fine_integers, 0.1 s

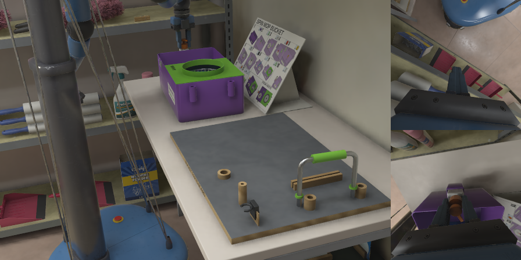R 527 175 968, -1 0 -100, 95 -31 -1, 31. L 73 431 671, 0 0 -100, -100 -3 0, 0. Base. Camera -602 -1446 1487, 53 74 -43, 80 -60 -6
52698,17490,96821,-25444,-18422,139,3092,7307,43137,67104,-22535,21876,36,0,0,0,0

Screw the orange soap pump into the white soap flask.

52694,17497,96811,-27610,-15087,43,6592,7309,43137,67101,-22536,21876,36,0,-10,-11,-2
